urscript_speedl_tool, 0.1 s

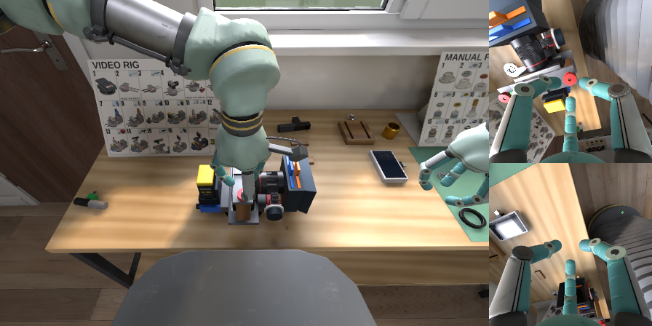R 400 378 260, 0 100 0, -76 0 -65, 33, tips 0 -25 147, 22 12 147, -21 12 146. L -4 362 260, 0 100 0, 21 0 -98, 33, tips 0 24 146, 21 -13 146, -22 -12 146. Base. Head -1 49. Camera 567, 0 76 66, 100 0 0

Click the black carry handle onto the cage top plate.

speedl(in_tool([0.000, 0.000, 0.000, 0.00, 0.00, 0.00]), a=5) # right
rq_move(196) # right
set_thumb([0.000, 0.000, 0.000]) # right
set_index([0.000, 0.000, 0.000]) # right
set_middle([0.000, 0.000, 0.000]) # right
speedl(in_tool([0.000, 0.002, -0.024, 0.00, 0.00, 0.00]), a=5) # left
rq_move(195) # left
set_thumb([0.000, 0.000, 0.000]) # left
set_index([0.000, 0.000, 0.000]) # left
set_middle([0.000, 0.000, 0.000]) # left
set_base([0.000, 0.000, 0.00])
set_head([0.00, 0.00])
